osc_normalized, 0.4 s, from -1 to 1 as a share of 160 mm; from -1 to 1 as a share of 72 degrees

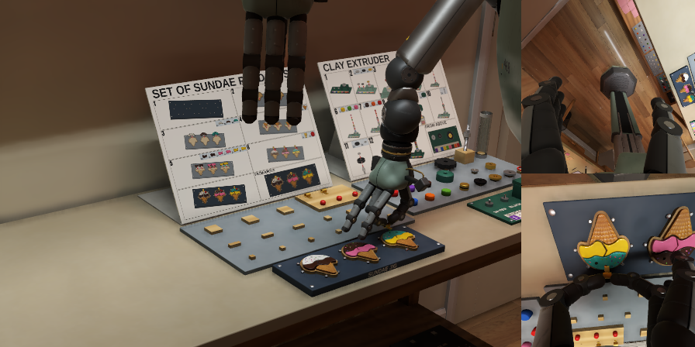R 218 -514 41, 4 4 -100, 77 64 5, 6, tips 0 -13 129, 23 91 138, 0 10 130, -23 91 138. L 449 185 507, 0 0 -100, 0 -100 0, 126, tips 0 76 145, 23 -74 147, 0 -74 147, -23 -74 147. Base. Camera 434 1120 765, 3 -93 -36, -100 -4 4

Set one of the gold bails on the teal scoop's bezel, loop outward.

[0.005, -0.005, -0.020, 0.000, -0.002, -0.002, 1.00, 0.000, 0.000, 0.000, 0.000, 0.000, 0.000, 0.000, 0.000, 0.000, 0.000, 0.000, 0.000, 0.000, 0.000, 0.000, 0.000, 0.000, 0.000, -1.00, 0.000, 0.000, 0.000, 0.000, 0.000, 0.000, 0.000, 0.000, 0.000, 0.000, 0.000, 0.000, 0.000, 0.000, 0.000]
